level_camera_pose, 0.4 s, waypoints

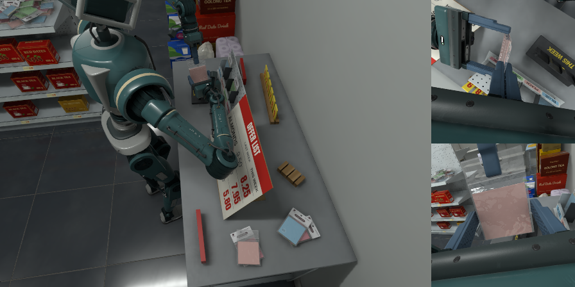R -74 756 888, -38 12 92, 92 1 39, 82. L -86 698 919, 14 93 -34, -36 37 86, 0. Base. Camera 993, 0 82 57, 100 0 0
R482689472462512592592501539082 L478674480514593466464537586000 B500500500

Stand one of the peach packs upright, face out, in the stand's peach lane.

R482689472462512592592501539068 B496475465
